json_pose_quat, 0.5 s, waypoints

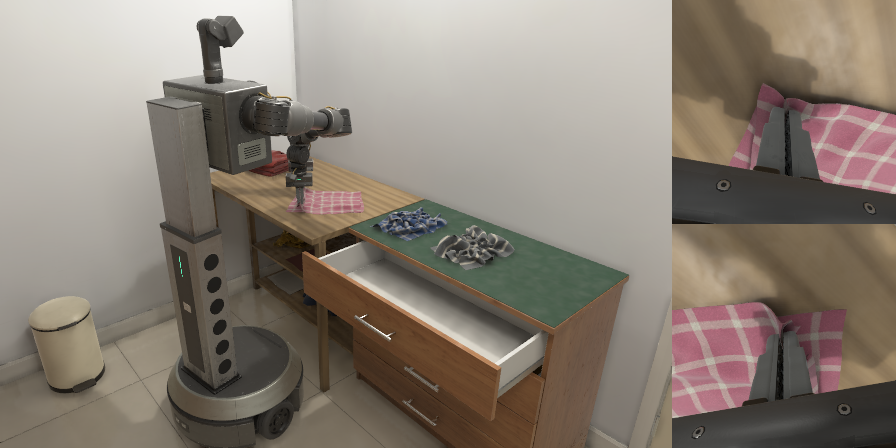R 429 9 829, 0 0 -100, -69 73 0, 3. L 571 144 829, 0 0 -100, 69 -72 0, 2. Base. Camera -1018 -1521 1670, 67 61 -41, 67 -74 -2
{"right": {"position": [0.429, 0.009, 0.829], "rotation": [0.001, -0.370, 0.929, 0.001], "gripper": 0.003}, "left": {"position": [0.571, 0.144, 0.829], "rotation": [0.001, -0.928, -0.372, 0.001], "gripper": 0.002}, "base": [0.000, 0.000, 0.000]}

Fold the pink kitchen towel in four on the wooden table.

{"right": {"position": [0.427, 0.012, 0.817], "gripper": 0.000}, "left": {"position": [0.568, 0.147, 0.816], "gripper": 0.003}}
